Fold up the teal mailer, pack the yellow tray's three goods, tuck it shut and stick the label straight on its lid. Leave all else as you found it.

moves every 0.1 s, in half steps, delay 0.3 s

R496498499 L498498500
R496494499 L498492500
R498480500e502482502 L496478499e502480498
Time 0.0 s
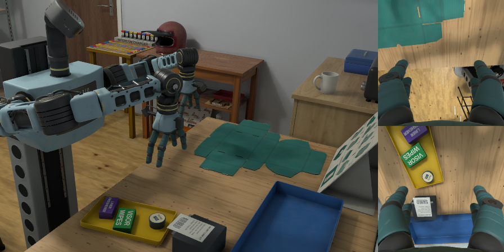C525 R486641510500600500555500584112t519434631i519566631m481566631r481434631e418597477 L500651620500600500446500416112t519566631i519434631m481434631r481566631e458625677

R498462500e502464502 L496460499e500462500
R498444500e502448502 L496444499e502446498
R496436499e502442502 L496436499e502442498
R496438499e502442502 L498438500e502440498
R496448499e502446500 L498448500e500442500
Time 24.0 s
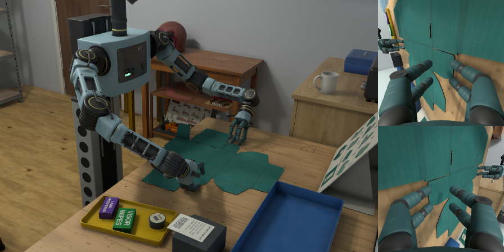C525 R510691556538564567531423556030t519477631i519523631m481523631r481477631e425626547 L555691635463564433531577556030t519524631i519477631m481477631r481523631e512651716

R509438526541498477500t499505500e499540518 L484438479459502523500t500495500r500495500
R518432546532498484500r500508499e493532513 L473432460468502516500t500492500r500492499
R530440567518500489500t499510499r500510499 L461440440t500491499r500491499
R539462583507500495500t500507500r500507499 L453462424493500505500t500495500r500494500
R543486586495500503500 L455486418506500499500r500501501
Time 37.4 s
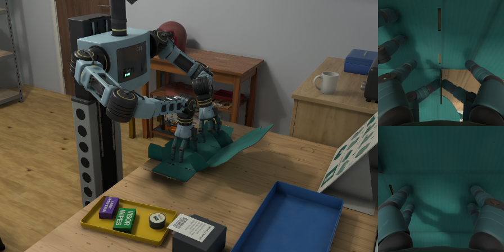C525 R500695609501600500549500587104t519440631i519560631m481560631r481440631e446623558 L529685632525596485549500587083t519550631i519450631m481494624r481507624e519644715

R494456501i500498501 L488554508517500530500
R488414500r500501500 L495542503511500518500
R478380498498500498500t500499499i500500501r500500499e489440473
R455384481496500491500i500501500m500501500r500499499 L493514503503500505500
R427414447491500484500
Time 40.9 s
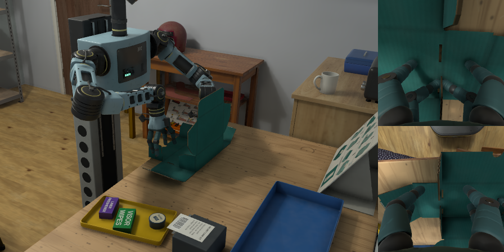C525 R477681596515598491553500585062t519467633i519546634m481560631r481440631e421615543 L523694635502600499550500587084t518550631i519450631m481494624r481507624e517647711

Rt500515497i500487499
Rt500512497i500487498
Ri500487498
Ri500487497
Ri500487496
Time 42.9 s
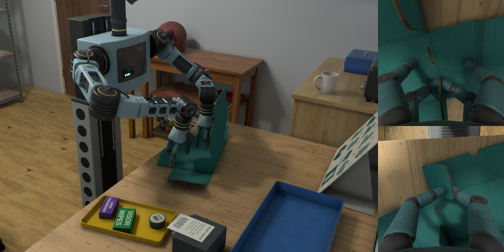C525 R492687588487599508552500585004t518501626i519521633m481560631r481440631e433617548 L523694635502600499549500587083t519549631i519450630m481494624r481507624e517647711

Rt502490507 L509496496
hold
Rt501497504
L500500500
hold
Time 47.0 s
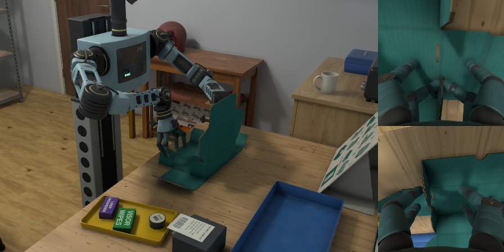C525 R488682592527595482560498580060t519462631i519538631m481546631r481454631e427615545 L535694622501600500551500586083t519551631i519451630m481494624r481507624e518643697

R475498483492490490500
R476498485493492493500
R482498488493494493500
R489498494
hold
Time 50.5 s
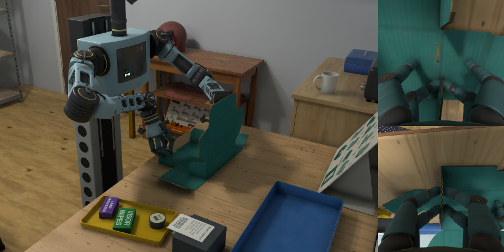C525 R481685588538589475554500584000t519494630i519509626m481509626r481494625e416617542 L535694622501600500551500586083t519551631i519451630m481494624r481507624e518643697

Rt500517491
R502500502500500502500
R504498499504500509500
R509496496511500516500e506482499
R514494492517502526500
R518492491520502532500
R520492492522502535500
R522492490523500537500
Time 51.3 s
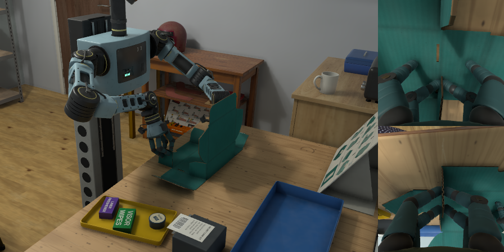C525 R481685587534591477554501584000t519496629i519510626m481509627r481495624e417616542 L535694622501600500552500586083t519551631i519451630m481494624r481507624e518643697

R523494488525500537500
R523494488525502537500
R525496488525502537500
R525498488523502537500
R525500486523500537500
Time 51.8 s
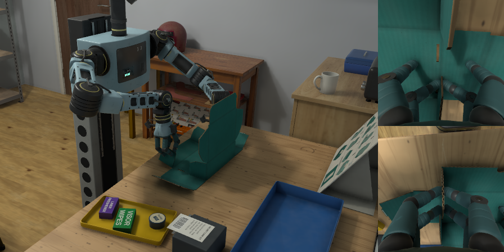C525 R484683585512599491554501584000t519496629i519510626m481510626r481496624e421612542 L535694622501600500551500586083t519551631i519451630m481494624r481507624e518643697

R525502486523500537500
R525504488524502535500
R520506492521502530500
R513504496514502521500
R506504499
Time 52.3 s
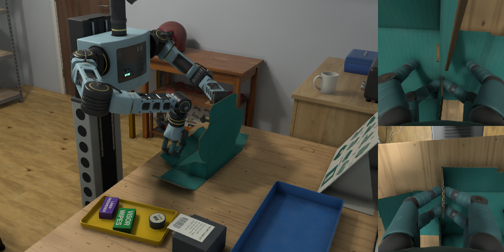C525 R488682583486599508554501584000t519496629i519510626m481510626r481496624e429613545 L535694622501600500551500586083t519551631i519451630m481494624r481507624e518643697

hold
hold
hold
Rt500492502i500505499
Rt500489501
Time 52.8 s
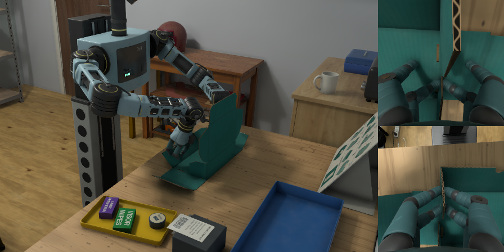C525 R490683582473595518554499584000t519496629i519510626m481510626r481496623e435615548 L535694622501600500551500586083t519551631i519451630m481494624r481507624e518643697

Rt500491499
Rt500490499i500505498
Rt500486501i500506499
Rt500487502i500507500
Ri500509501r500509495
hold
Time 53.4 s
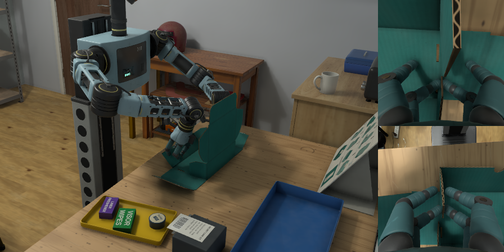C525 R490682582473595518554499584013t519486629i519515625m481509626r481495624e435615548 L535694622501600500551500586083t519551631i519451630m481494624r481507624e518643697

hold
R508508491496500497500e504494501
R515514485493500493500
R522524480490500488500
R524532480487502481500
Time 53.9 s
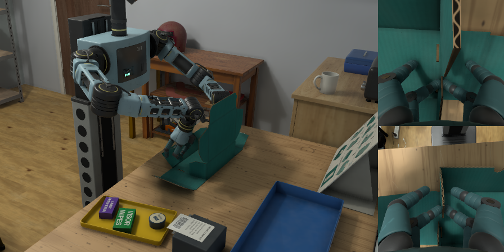C525 R490682582473595518554499584036t519473631i519525625m481509626r481496624e435615548 L535694622501600500551500586083t519551631i519451630m481494624r481507624e518643697

R521542484486502479500 L500510500502502502500
R519546487486500479500 L503506496502504502500
R514546489487500481500 L503500493500506502500
R510542492489500484500 L504494489500508502500
R503530494
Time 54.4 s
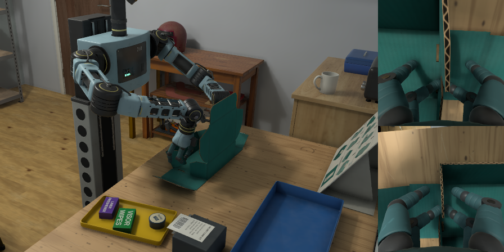C525 R494686579482598512555500584036t519473631i519525625m481509626r481495624e434614548 L535694622501600500551500586083t519550631i519451630m481494624r481507624e518643697

hold
R496510501498500498500
hold
hold
hold
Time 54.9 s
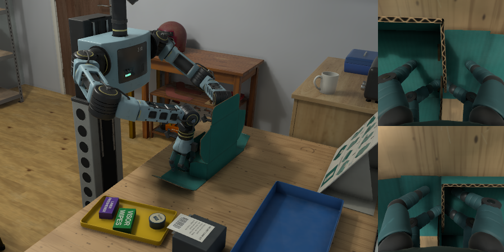C525 R497693577492600505555500584036t519473631i519525625m481509626r481495624e433616548 L536694620500600500555500584083t519550631i519451631m481493624r481508624e518642695

Lt500483500i500513500
Lt500480501i500513501
Lt500482501i500513500
Lt500485500i500513499
Lt500485500i500513499
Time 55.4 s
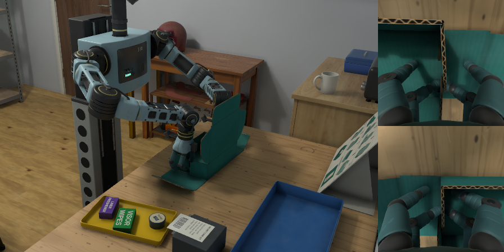C525 R497693577493600505555500584036t519473631i519525625m481509626r481495624e433616547 L536693620500600500555500584069t519541631i519456631m481493624r481508624e518642695

Lt500485499i500513498
Lt500486498i500513497
Lt500485497i500512497
Li500512496
Lt500493498i500512496
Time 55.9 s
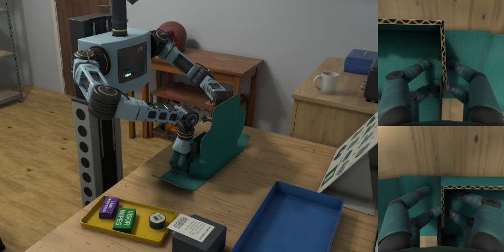C525 R497693577493600505555500584036t519473631i519525625m481509626r481495624e433616547 L536693620500600500555500584025t519516632i519475630m481493624r481508624e518642695

hold
hold
Lt500497499i500511495
Rt500505500i500501506m500511505r500487507 Lt500495498
Ri500496506 L500506500t500493497
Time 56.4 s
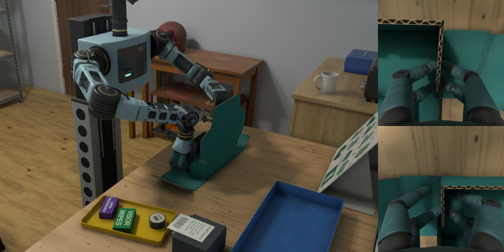C525 R497693577493600505555500584036t519473631i519525625m481509626r481495624e433616547 L536693620500600500555500584000t519505629i519488626m481493624r481508624e518642695

Rt500505500m500510505r500488507 L500510498t500491496
Rt500504498i500496500m500499500r500497501 L503516496500502500500t500489496
R500494500t500510497i500489497m500488496r500509497 L505520497t500488495
R500464500t500500501i500499501m500503501r500495501 L505522497
R500426498t500498502 L505522497502502500500
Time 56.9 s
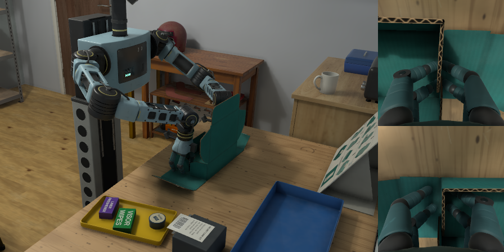C525 R497694577493600505555500584029t519478631i519523631m481518630r481484630e433616547 L536694620500600500555500584000t519504629i519490625m481493624r481508624e518642695

R498392487501500496500e481454484
R496380469505500493500e460450476 Lt500502499
R492402423516502479500t500499500m500502500e417460464 L502522500
R488440380527504466500 Lt500503499e498506500
R480488350533506464500 Lt501500500
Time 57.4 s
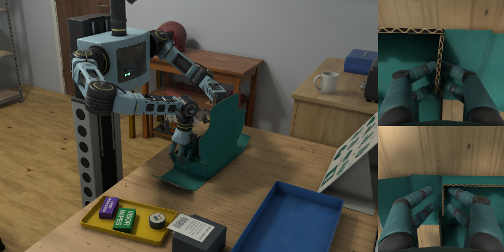C525 R496681576494600505555499584025t519480631i519521631m481520631r481480631e431613546 L537695619501600500556500583000t518502629i519488626m481494624r481507624e518642694

R474522340532504470500 Lt501498500
R471542352527502477500 Lt501495501
R473542375519502483500
R483530419512502490500
R491516460505500495500 Lt500497499
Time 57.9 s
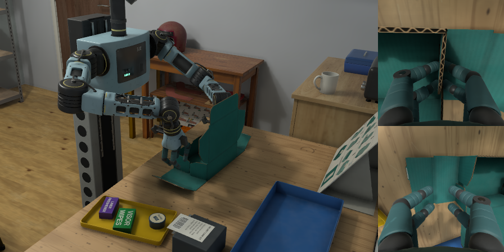C525 R493674551515596524554472579026t519479631i519521632m481521631r481479631e411609540 L537695619501600500556500583000t519505628i519491625m481494623r481508623e518642694

L502520502500500502500t499496498
Lt499495497
Lt499494497
Lt500493497
Lt500491497
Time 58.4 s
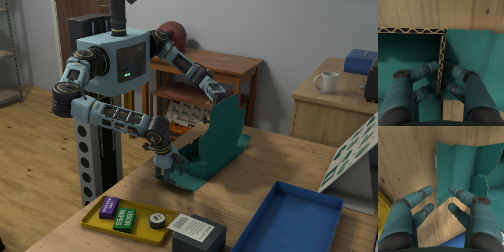C525 R489678537521593531552462577026t519479631i519521632m481521631r481479631e406612540 L537695619501600500556500583000t519504629i519490625m481494623r481508623e518642693

hold
R504500503 L502520502
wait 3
R502526500504502499500
R502552498509502494500
R506564503523502486500
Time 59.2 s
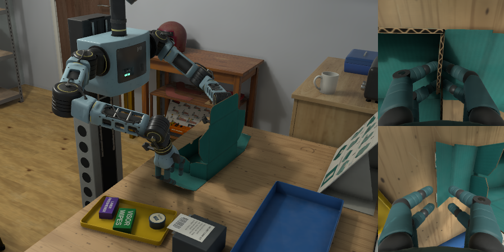C525 R490678538521593531552463577026t519479631i519521632m481521631r481479631e406612540 L537695619501600500556500583000t518503629i519490625m481494623r481508623e518642694

R509560508537502477500
R516546521549502467500
R526530534554502463500
R534516547545502468500
R540502557531502477500
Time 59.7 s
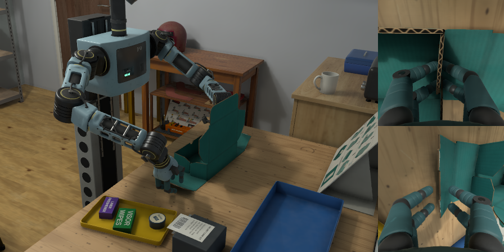C525 R491688539529585544549447570026t519479631i519521632m481521631r481479631e407617541 L537695619501600500556500583000t518503629i519489625m481494623r481508623e518642694

R538486556514500490500e509506504
R535470551502500498500e505486497
R529454542493500505500
R525444537491500506500
R522438533
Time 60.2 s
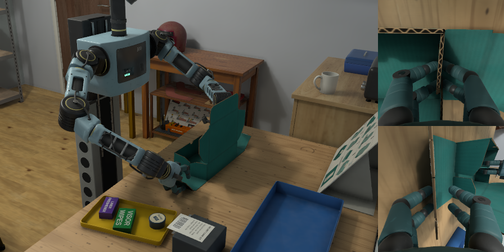C525 R498689548543566562538425554027t519478631i519521632m481521631r481479631e409625543 L537695619501600500556500583000t518504629i519489625m481494623r481508623e518642694

R522438535500500502500t500503499
R527444540m500499500r500504499
R530450544500500500500t500504499i500494499m500495499r500506499 Lt501498499
R535458551495500503500t500506499i500489497m500489497r500509498 Lt501497498
R536466558491500506500t500506499 Lt501496497
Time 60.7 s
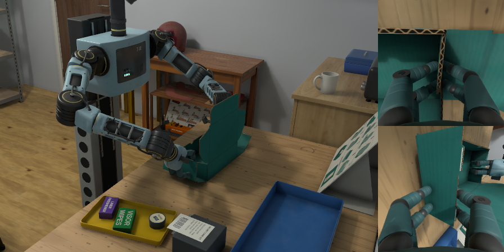C525 R502677554541570559540428557029t519476631i519521632m481522631r481476631e409619541 L537695619501600500556500583000t518504629i519490625m481494623r481508623e518641694

R538474558488500508500i500493498 Lt501494497
R535482553488498508500i500495498m500494498r500509497e536482503 Lt501492496
R523492537i500497499m500497499r500507498 Lt501490496
R512496521495500503500t500502499i500499500m500500501r500504499
Ri500502501m500502501r500503500
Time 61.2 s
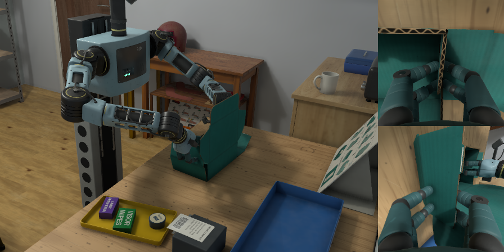C525 R509669564538574555543433561020t519479631i519515630m481516630r481479631e412616541 L537695619501600500556500583000t519505629i519490625m481494623r481508623e518642694

Rt500501500i500503501m500502501r500502500
Rt500501500m500502500r500502499
Rr500502499
Rt500501500
Ri500499500m500498500
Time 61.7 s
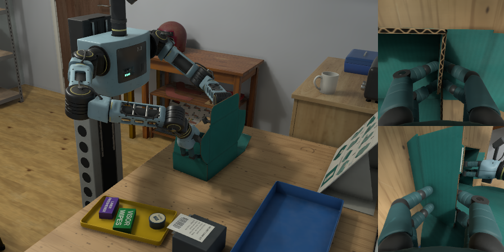C525 R511668568537577553544436563023t519478631i519517631m481519630r481478631e415614541 L537695619501600500556500583000t519504629i519490625m481494623r481508623e518642694

R502504502502500498500m500499500r500501500
R504508503505500497500t500501500i500499500m500500501r500500501
R505512505507500495500t500498500i500502500m500503500r500498500
R505516507509500494500t500495500i500505500m500505500r500496500
R507518507511500494500t500488500i500514500m500511500r500488500
R506520509514500492500t500473500i500528499m500525499r500473500
R506518509516500491500t500464498i500539497m500536497r500460498
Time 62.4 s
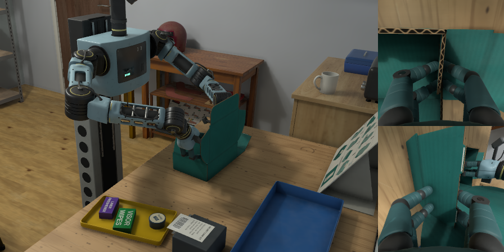C525 R511668568538575554543434562025t518478631i519519631m481521631r481478631e415615541 L537695619501600499556500583000t519504629i519490625m481494623r481508623e518642694

R506512509516500489500t500476498i500525499m500532496r500460496
R505506505516500491500t500492500i500510500m500513499r500467494
R503502505512500492500t500502501m500499501r500481495
R502498502514500490500t500505502i500498501r500505502
R502494502519500487500t500504501i500498500r500515504
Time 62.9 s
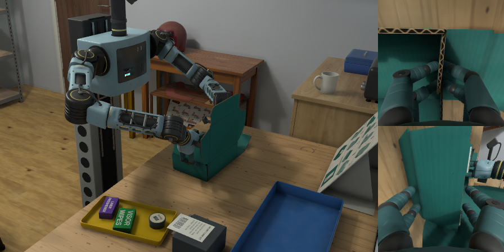C525 R512671569542568560539426555094t518444630i519554630m481554630r481445630e415619542 L537695619501600500557500583000t519504629i519490625m481494623r481508623e518642694

R497494495533500478500t500504501i500499500r500517505
R490496486549500469500
R486500477558500462500r500505501e487576526
R485502473561502459500e495588536
R488502479549502467500r500502500e501578537
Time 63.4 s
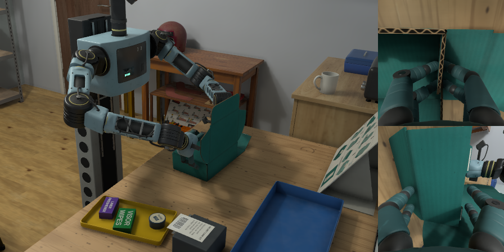C525 R512670569547556568532417546091t518446631i519553631m481554631r481442630e413622543 L537695619501600500556500583000t519504629i519490625m481494623r481508623e518642694

R492502488531502477500r500502500e503550525
hold
R500502500
hold
hold
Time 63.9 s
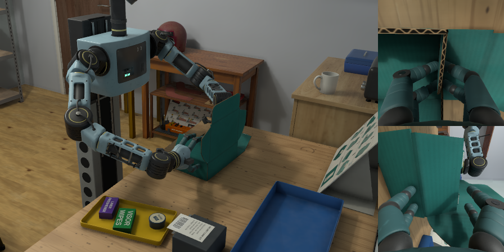C525 R509669565556517581510401514089t518448631i519553631m481554631r481446631e411637548 L537695619501600500556500583000t519504629i519490625m481494623r481508623e518642694

R504506503t500505499i500495500m500494500r500506500
R505514505498500502500t500504499
R507518507486500511500t500504500i500495500m500494500r500506500e500502502
R510520512472502521500t500506500i500495500m500494500r500506500
R511516516452506529500t500506500i500495500m500494500r500506500
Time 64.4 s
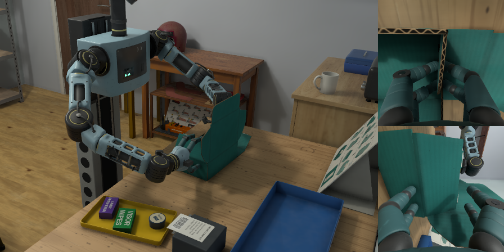C525 R509669565556514581508401511087t518449631i519552631m481553631r481447631e412638549 L537695619501600499556500583000t519504629i519490625m481494623r481508623e518642694

R512514521438510535500t500505500i500495500m500494500r500506500
R510510522428516535500t500506500i500495500m500494500r500506500
R510508522423522532500t500506500i500495500m500494500r500506500
R508506522418528525500t500500501i500495500m500494500r500506500
R506506522414530514500i500494500m500495500r500505500
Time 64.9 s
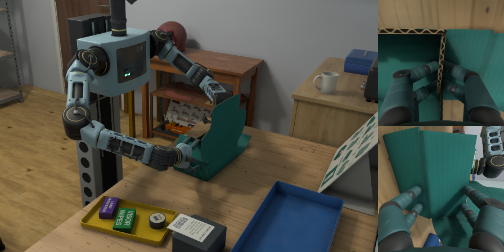C525 R510673567554540574523408533071t518459631i519546631m481544631r481456631e410634547 L537695619501600500556500583000t519504629i519490625m481494623r481508623e518642694

R504508521412530503500m500495500r500505500
R503508519411528495500i500494500m500495500r500505500
R501510516412526489500i500494500m500495500r500505500
R501512515414524483500i500494500m500495500r500505500
R500516510423518485500m500495500r500505500
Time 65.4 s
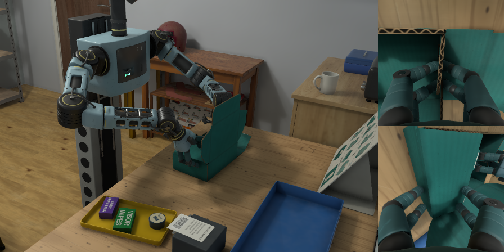C525 R511677570552581527547446570065t518461632i519542631m481536631r481464631e409621542 L537695619501600499556500583000t519504629i519490625m481494623r481508623e518642694

R501518506437512488500i500495500m500495500r500505500
R500524502452506495500i500495500m500495500r500505500e541522518
R498528500464504497500i500495500m500495500r500499500
R496532497476502499500i500500501m500495500r500499500
R495536493488502500500m500495500
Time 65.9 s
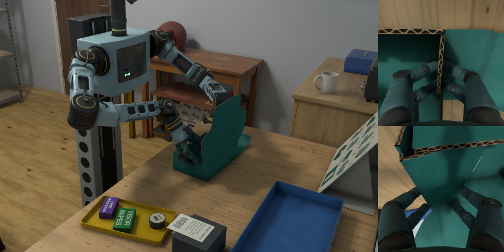C525 R511679572558577473556487582060t518461632i519537631m481529631r481470631e417625544 L537695619501600499556500583000t519504629i519490625m481494623r481508623e518642694

R496532491494502499500m500495500
R496526489m500495500
R496520491m500495500
R496516491m500496500
R496512491i500502500m500496500
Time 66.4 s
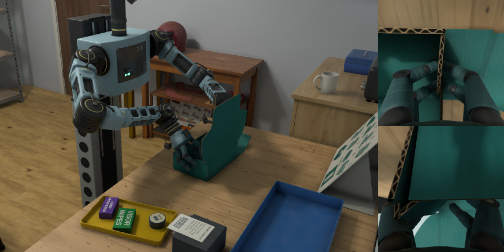C525 R511684572560570460557499582056t518461632i519534631m481522631r481469631e421628546 L537695619501600499556500583000t519504629i519490625m481494623r481508623e518641694

R498510491m500496500
Rm500496500
R499508496t500503499i500494499m500495498r500506499
Rt500513498i500480497m500483493r500519496
Rt500521495i500469491m500472485r500530489
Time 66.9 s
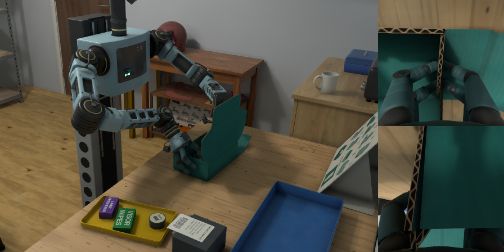C525 R510686570560569460557498582057t518461632i519535631m481517631r481469631e420629546 L537695619501600499556500583000t519504629i519490625m481494623r481508623e518641694

Rt500521495i500468489m500471483r500529488
Rt500512497m500475485r500523490
Rt500505499i500478491
hold
hold
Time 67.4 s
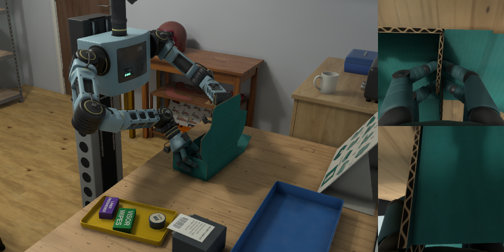C525 R510687571560569460557499582026t518479628i519521629m481509628r481481629e420629546 L537695619501600499556500583000t519503628i519489625m481494623r481508623e518641694

Rt500507503i500494501
Ri500493500
Ri500492499
Ri500489498
Ri500489498
